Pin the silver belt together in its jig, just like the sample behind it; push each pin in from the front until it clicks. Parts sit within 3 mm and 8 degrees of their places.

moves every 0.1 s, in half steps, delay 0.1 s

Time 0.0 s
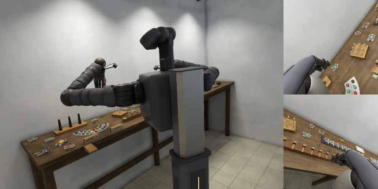C513 R534570609500600500463500593096t515488623i521606624m504606625r487607622l472604602e621546577 L426559575500600500538500407096t515512623i521394624m504394625r487393622l472396602e398550492

hold
Lm500502500
Li498500500m500519499r500511501l500502501
Li496500500m500544485r500542494l502524507
Li495500500m501554462r502563467l506554496
Lm502539457r503549448l507560467
Li498500500m501516471l504536455
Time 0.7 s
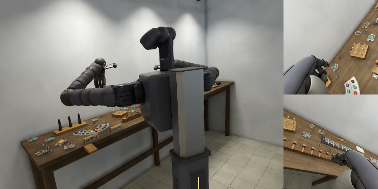C513 R534570609500600500463500593096t515488623i521606624m504606625r487607622l472604602e621546577 L426559575500600500538500407073t515512623i516396624m505453590r489458589l477453595e398550492

Lm501503489l501509467
Lm501501494l500499486
Lt500499500i500501500m500500495r500499495l501499494
L485506494t500491501i500509501
L460516485500498500500t500486501i500512501m500500499
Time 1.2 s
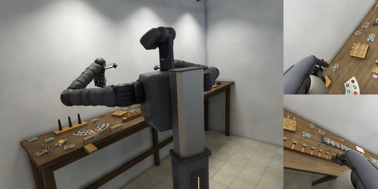C513 R534571609500600500463500593096t515488623i521606624m504606625r487607622l472604602e621546577 L423560574500600500538500407062t515506624i515401625m506456574r490460566l479461560e398551491

L434526474500494500500t500486499i500515495
L416532468500494500500t500488493i500514489
L407536465500494500500t500487485i500512484
L407538463500494500500t501488491i500505498m500500499
L407538463500492500500t500487497i501511498m500500497r500499498l500499498
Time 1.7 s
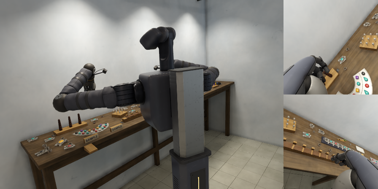C513 R534570609500600500463500593096t515488623i521606624m504606625r487607622l472604602e621546577 L403569566500600500542500409032t516485613i515420612m506457574r490460566l479461560e394554473

L405536465500492500500t500499494i501501495m500499500r499500500l499500500
L405538465500494500500t500496496i501505496m500500499r500500499l500500499
L407538465500494500500t500489496i501510498m500500497r500500497l500500498
L407538463500492502500t500502501i500500498m500500501r500500501l501500501
L407536463500492502500t500507498i499493497r500500502l500500502e501490458
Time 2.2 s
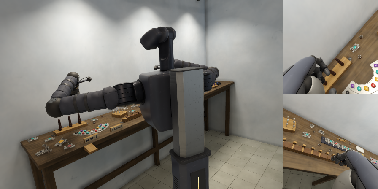C513 R534571609500600500463500593096t515488623i521606624m504606625r487607622l472604602e621546577 L377579557500600500548500412016t516475609i517431609m506456572r490460564l479461558e393555459

L407536465500494500500i499490499
L405536465502494500500m500500501
L405540465500492500500
L407538465500492502500t500501500
L409542465500494502500
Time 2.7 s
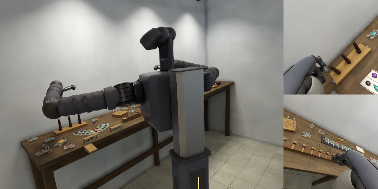C513 R534570609500600500463500593096t515488623i521606624m504606625r487607622l472604602e621546577 L349590546500600500554500416030t516484607i516421608m506456574r490460566l478461560e394554453

L411548466500494500500
L422562471500494500500
L437578477500494502500
L456590483
L474596489
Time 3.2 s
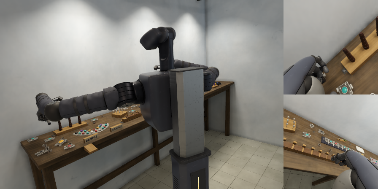C513 R534570609500600500463500593096t515488623i521606624m504606625r487607622l472604602e621546577 L332610540500600500558500418031t516484607i516421608m506456574r490460566l478461560e394559456

L489590495
L498574498
L500546500
L500518500
hold
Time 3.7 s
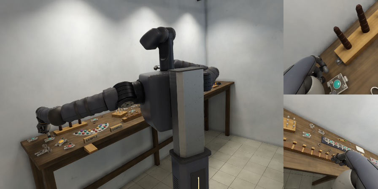C513 R534571609500600500463500593096t515488623i521606624m504606625r487607622l472604602e621546577 L331624539500600500558500418031t516484607i516421608m506456574r490460566l478461560e395565458

L502498500
hold
L500510500
L502526500
L502534500500498500500e501504506
L500530498
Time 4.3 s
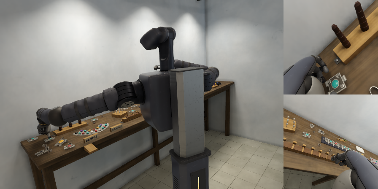C513 R534570609500600500463500593096t515488623i521606624m504606625r487607622l472604602e621546577 L332627539500600500558500418031t516484607i516421608m506456574r490460566l478461560e395566459

L500522500
L502516500t500499500i500501500
Lt501495500i501505500
L502502502
Lt501496499i501505500
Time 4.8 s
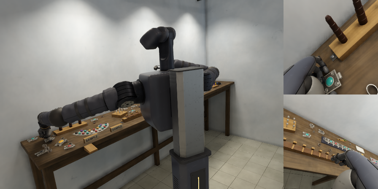C513 R534571609500600500463500593096t515488623i521606624m504606625r487607622l472604602e621546577 L332632539500600500559500419027t516482607i516424608m506456574r490460566l478461560e395567460

hold
Lt500500499i500502499m500500499r500500499
Lt499497499i500504498m500500497r500500497l501500498
Lt500495499i501506498
Lm500500497r500500497l501500497
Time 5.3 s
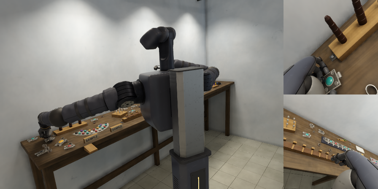C513 R534571609500600500463500593096t515488623i521606624m504606625r487607622l472604602e621546577 L332632539500600500558500419024t516480606i517427607m506456572r490460564l479461558e395567460

Lt501494499i501506499m500500497r500500497
Lm500500497r500500497l501500498
Lm500500497r500500497l500500498
L500482500m500500497r500500497l500500498
L500452500
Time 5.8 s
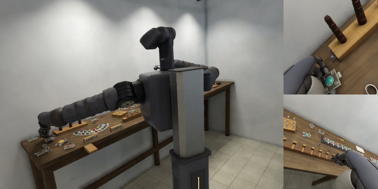C513 R534571609500600500463500593096t515488623i521606624m504606625r487607622l472604602e621546577 L332632539500600500558500419023t517480606i517427607m506456568r490460560l479461555e395566460

L500420500m500500497r500499498l500499498
L502398500
L513392505
L528396513m500499498r499499499l500499498
L551416526
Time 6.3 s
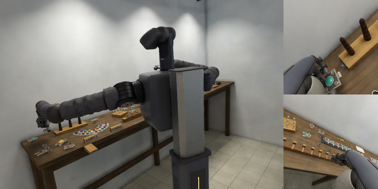C513 R534570609500600500463500593096t515488623i521606624m504606625r487607622l472604602e621546577 L334608540500600500558500419023t517479606i517427607m506456564r490459558l479460553e394558455

L575440539500498498500
L590468548500496498500r500499499
L597486551
L599498551500498500500
L599500551500498500500e499504522
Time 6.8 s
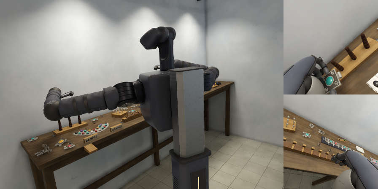C513 R534571609500600500463500593096t515488623i521606624m504606625r487607622l472604602e621546577 L355597551500600500560500420023t517479606i517427607m506455563r490458556l478459551e394557456

L599500553500498500500
L599500553500496498500
L601502552
L599500553500498500500
L599498551500498500500
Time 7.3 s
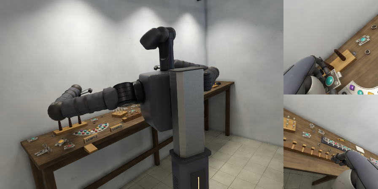C513 R534570609500600500463500593096t515488623i521606624m504606625r487607622l472604602e621546577 L385597567500600500563500422023t517479606i517427607m506455563r490458556l478459551e394561467

L599498551500496500500
L599500551e515514573
L599500551500498500500e519510576
L599498551500498498500e526512581
L601500550500498498500e532514585
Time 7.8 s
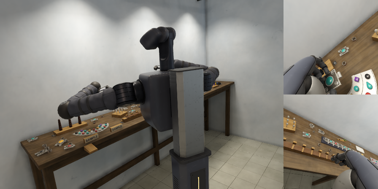C513 R534570609500600500463500593096t515488623i521606624m504606625r487607622l472604602e621546577 L411597581500600500565500424023t517479606i517427607m506455563r490458556l478459551e399566487

L601500550500496500500e539512588
L599500553e545510587
L599498553500498500500e550508585
L599500551500498500500e556506582
L599498551500496500500e560502577
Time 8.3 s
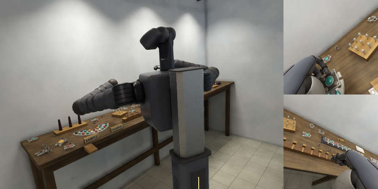C513 R534570609500600500463500593096t515488623i521606624m504606625r487607622l472604602e621546577 L436597593500600500567500425023t517479606i517427607m506455563r490458556l478459551e411568510

L599500549e566498577
L597510549500498500500e571502570
L592528547500498500500e574512560
L577552539502498500500e564520543
L554578528502498500500
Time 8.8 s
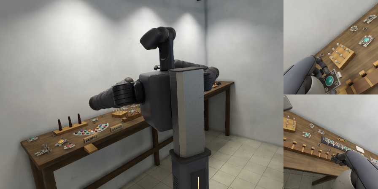C513 R534570609500600500463500593096t515488623i521606624m504606625r487607622l472604602e621546577 L462601607500600500568500427023t517479606i517427607m506455563r490458556l478459551e430570527

L530584515
L513576505
L502550500
L500520500
hold
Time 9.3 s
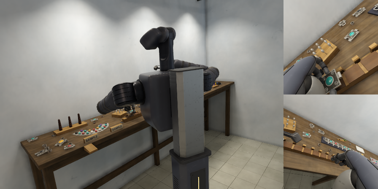C513 R534571609500600500463500593096t515488623i521606624m504606625r487607622l472604602e621546577 L467619609500600500569500428023t517479606i517427607m506455563r490458556l478459551e434578527

hold
hold
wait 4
L500504496498500502500
L499508494
L502510496500500502500
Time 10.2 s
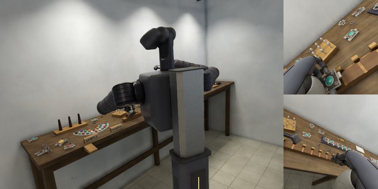C513 R534571609500600500463500593096t515488623i521606624m504606625r487607622l472604602e621546577 L467620609499600499569500428023t517479606i517427607m506455563r490458556l478459551e435578527

L500508498
L500508498
L500510500
L500510500
L500510500
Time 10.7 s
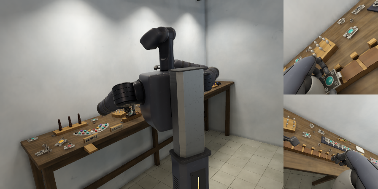C513 R534571609500600500463500593096t515488623i521606624m504606625r487607622l472604602e621546577 L467623609499600500569501428023t517479606i517427607m506455563r490458556l478459551e435579527

L500510498
L502508498
L500504500
hold
hold
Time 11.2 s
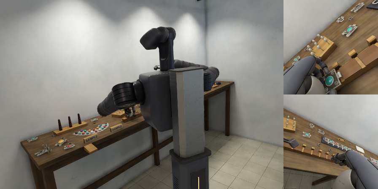C513 R534571609500600500463500593096t515488623i521606624m504606625r487607622l472604602e621546577 L467624609499600500569501428023t517479606i517427607m506455563r490458556l478459551e435580526

hold
Lt500497499i500503499
Lt500499500i500501500
Lt500502500i500499500
Lt499503500i500498500
Lt499503500i500497500
hold
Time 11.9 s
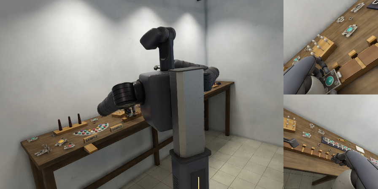C513 R534571609500600500463500593096t515488623i521606624m504606625r487607622l472604602e621546577 L467624609499600500569501428027t516482607i517425608m506455563r490458556l478459551e435580526

L500492500t500501500m500501504r500501502l500501502
L500480500m500502507r500502506l501502505e497486504
L502472500m500502507l500501504e495480507
L502472498m500500506
L500478498m500499505r500500502l500500502
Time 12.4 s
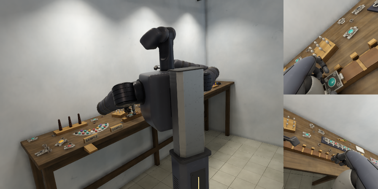C513 R534571609500600500463500593096t515488623i521606624m504606625r487607622l472604602e621546577 L467619609499600500569501428028t516483607i517423608m506457571r490460562l478460555e434577527

Lr500500502
Lr500500502
Lr500500502l501500502
Lr500500502
L500500500l500500502
Lr500500501l500500501
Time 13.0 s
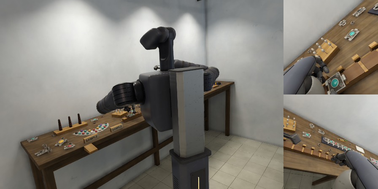C513 R534571609500600500463500593096t515488623i521606624m504606625r487607622l472604602e621546577 L467618609499600500569501428029t516483607i517423608m506456574r490460566l478461559e434577527

hold
L500500502
hold
L500500500
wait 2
R500490500e500490500 L500492500e502492500
R500476500e500476500 L500476500e502476500
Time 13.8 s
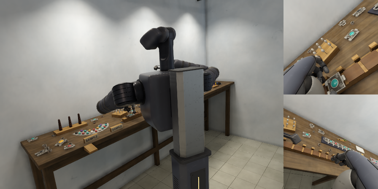C513 R534570609500600500463500593096t515488623i521606624m504606625r487607622l472604602e621546577 L467618609499600500569501428029t516483607i517423608m506456574r490460566l478461559e434576528

R500460498e500460500 L502460500e500460500
R500450498e500454500 L502450498e500454502
R500442498e498452500 L500442498e498452502
R500450500e498456500 L500450500e500456502
R500458500e500460500 L498458500e500458500
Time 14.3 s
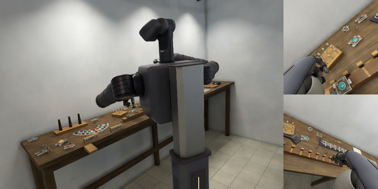C513 R534556609500600500463500593096t515488623i521606624m504606625r487607622l472604602e620534577 L467604609499600500569501428029t516483607i517423608m506456574r490460566l478461559e434564528

R500460500e500458500 L500460500e500458500
R500462500e500458500 L500460500e500460500
R500464498e502462500 L500464498e502462500
R500474498e504466498 L500474498e502466498
L500490500
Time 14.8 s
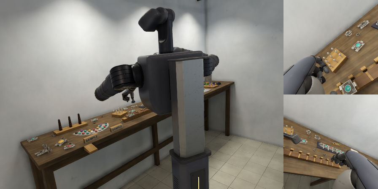C513 R534547609500600500463500593096t515488623i521606624m504606625r487607622l472604602e621523577 L467594609499600500569501428029t516483607i517423608m506456574r490460566l478461559e434554528

hold
hold
hold
hold
hold
R500498500 B500500504
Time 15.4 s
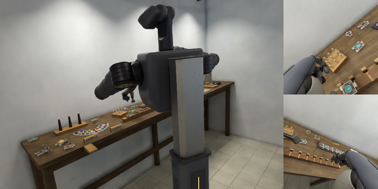C513 R534547609500600500463500593096t515488623i521606624m504606625r487607622l472604602e621523576 L467595609499600500569501428029t516483607i517423608m506456574r490460566l478461559e434554528

B500500511
B500500520
L496500498 B500500528
R496498498 B500500535
B500500541
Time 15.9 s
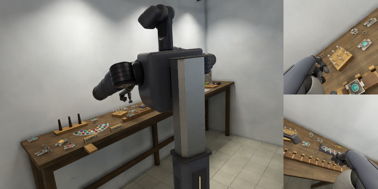C513 R523547609500600500455500589096t515488623i521606624m504606625r487607622l472604602e612523583 L456595603499600500575501433029t516483607i517423608m506456574r490460566l478461559e430554519

R498500498 B500500547
B500500554
L498500498 B500500560
B500500565
R498498498 B500500569
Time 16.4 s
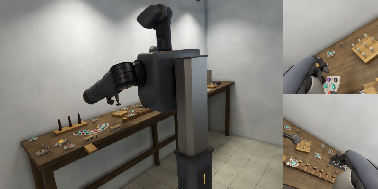C513 R497547604500600500440500580096t515488623i521606624m504606625r487607622l472604602e586523597 L433595586499600499585501448029t516483607i517423608m506456574r490460566l478461559e421554496

R498498498 B500500573
L500498498 B500500577
B500500580
B500500582
B500500583
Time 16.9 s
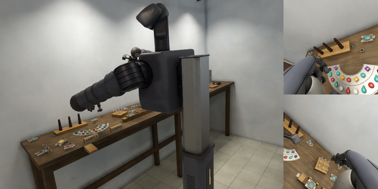C513 R460547588500600500420500560096t515488623i521606624m504606625r487607622l472604602e546523606 L403595553499600499597501474029t516483607i517423608m506456574r490460566l478461559e417554462

B500500584
B500500585
B500500584
B500500582
B500500580
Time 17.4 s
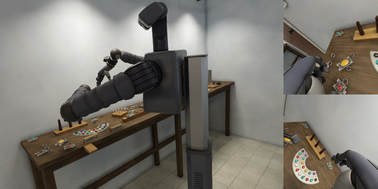C513 R423547556500600500404500529096t515488623i521606624m504606625r487607622l472604602e502523603 L382595503499600499600501509029t516483607i517423608m506456574r490460566l478461559e425554426

B500500578
B500500574
B500500570
B500500565
B500500560
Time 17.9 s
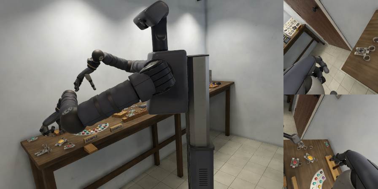C513 R403547522500600500400500502096t515488623i521606624m504606625r487607622l472604602e467523589 L378595460500600499594501535029t516483607i517423608m506456574r490460566l478461559e440554398

L500500502 B500500554
B500500548
R502500502 B500500542
B500500535
B500500527
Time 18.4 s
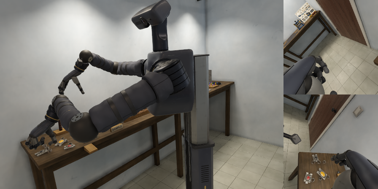C513 R396547499500600500401500484096t515488623i521606624m504606625r487607622l472604602e447523576 L381595434500600499586501551029t516483607i517423608m506456574r490460566l478461559e453554383

R500500502 L500498504 B500500520
R500500504 B500500512
B500500505
L500500502
R500500502
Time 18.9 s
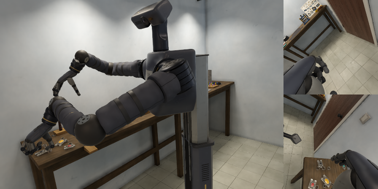C513 R395547494500600500402500480096t515488623i521606624m504606625r487607622l472604602e443523573 L383595428500600499584501555029t516483607i517423608m506456574r490460566l478461559e457554380

hold
hold
hold
Rm500499500
Ri498500500m500485500r500492501l500499501
Ri496500500m500453485r500462496l502480507
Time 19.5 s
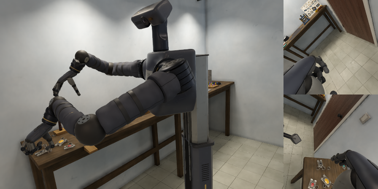C513 R395547494500600500402500480096t515488623i520606624m504595625r487600622l472603603e443523573 L383595428500600499584501554029t516483607i517423608m506456574r490460566l478461559e457554380

Ri495500500m501446465r502438470l505448498
Rm502461454r503449450l507439471
Ri498500500m502484466r503477453l505462452
Rl502489465
Rr500500492l500501484
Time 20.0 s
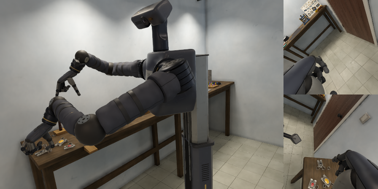C513 R395547494500600500402500480072t515488623i515605624m506544576r490540568l479538565e443523573 L383595428500600499584501554029t516483607i517423608m506456574r490460566l478461559e457554380

hold
R496514502t500508501i500492501r500500499l500500497
R491538507500496500500t500512502i500489502
R484564514500494500500t500513500i500487500
R478582519500494500500t500511497i500487492
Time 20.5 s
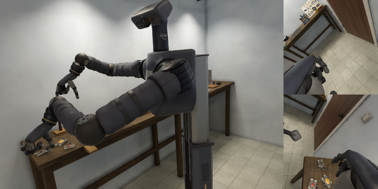C513 R392557496500600500403500478051t515502624i515591625m506543575r490540566l478539560e445526575 L383595428500600499584501554029t516483607i517423608m506456574r490460566l478461559e457554380

R474594521500492500500t500510490i500488487
R474598521500492500500t501512483i501489484
R474596521500492500500t501510486i501490490
R474596519500492502500t500512492i501490496e515526510
R472596519500492502500t500510497i500494499e513524508
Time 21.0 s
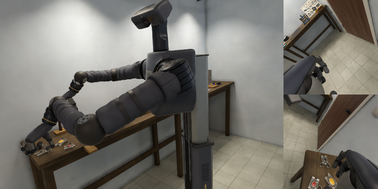C513 R386581501500600500404500471025t516518607i516573608m506543575r490540566l478539560e449535578 L383595428500600499584501554029t516483607i517423608m506456574r490460566l478461559e457554380

R474596521500492500500t500505499i500495500e511526505
R474598521500492500500i500498500e508528501
R476598519498494500500
R480598515498494502500t501502500
R485596512500496502500t500500499i500498499m500500499
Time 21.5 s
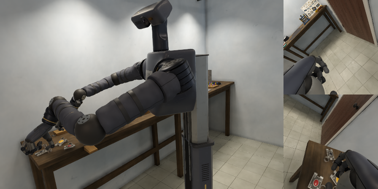C513 R379607506500600500407500464018t517524606i517569608m506543575r490540566l478539560e451543577 L383595428500600499584501554029t516483607i517423608m506456574r490460566l478461559e457554380

R491586507t500503499i501495498m500500498r500501498l501501498
R496570502500498500500t500501500i500499500m500501500r499500500l501500500
R500546500t500503500i500498500m500500499r500500499l500500499
R500520502t500500501i499503501m500500501r500500501l500500501
hold
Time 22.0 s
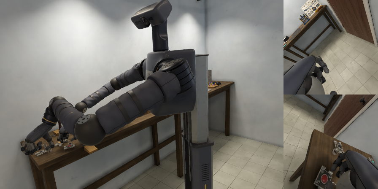C513 R378623507500600500407500463013t517527606i517566607m506543573r490540565l479539559e450550574 L383595428500600499584501554029t516483607i517423608m506456574r490460566l478461559e457554380

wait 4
R500498498
hold
hold
hold
R500510500
R500520500
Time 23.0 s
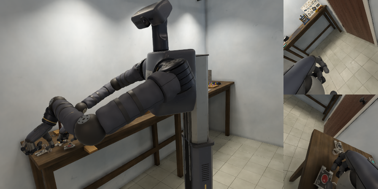C513 R378625507500600500407500463015t517526607i517569608m506543574r490540566l479539559e450550574 L383595428500600499584501554029t516483607i517423608m506456574r490460566l478461559e457554380

R502522500
R500516500
R500512500
R502510500
R502510500
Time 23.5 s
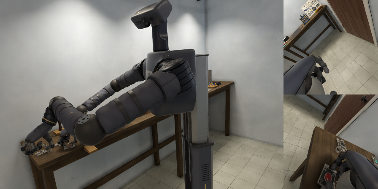C513 R378628507500600500407500463015t517526607i517569608m506543574r490540566l479539559e450552573 L383595428500600499584501554029t516483607i517423608m506456574r490460566l478461559e457554380

R498508498
R489504495e491496493
R483500492
R479498490
R481500492
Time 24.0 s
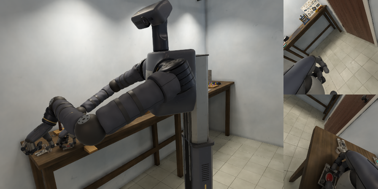C513 R375629506500600500407500463016t517526607i517569608m506543574r490540566l479539559e448553570 L383595428500600499584501554029t516483607i517423608m506456574r490460566l478461559e457554380

R487500495
hold
hold
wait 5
R502492500
R502482500500502500500t500496500i500504500 L504500498500502500500
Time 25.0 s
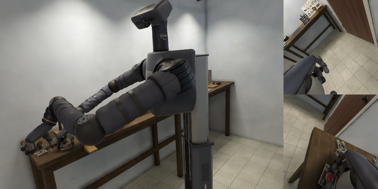C513 R373629505500600500407500463016t517526607i517569608m506543574r490540566l479539559e447553570 L383595428500600499584501554029t516483607i517423608m506456574r490460566l478461559e457554380

R500472500500510502500t498490500i499510500 L524498481500508500500
R500472500500518502500t498491501 L548498460500516500500
R502480500500532500500t500494501 L567496440502522500500
R502490498500542500500t501498500 L578496430502528500500
R502496498500548500500 L584496427500530500500e580492394
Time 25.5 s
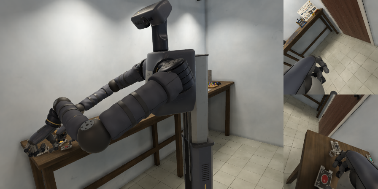C513 R373624505500600500401500485031t516515608i516578608m506543574r490540566l479539559e448553569 L396594417499600499592501540029t516483607i517423608m506456574r490460566l478461559e468555362

R500500500500552500500 L584496429500530498500e588484399
R502500500500552500500 L584498429502530498500e597478406
R502500500502552500500 L584496427502528498500e606472413
R502500500502552500500 L584496427502528498500e611464422
R502500498500552500500 L578496432502528500500e613456434
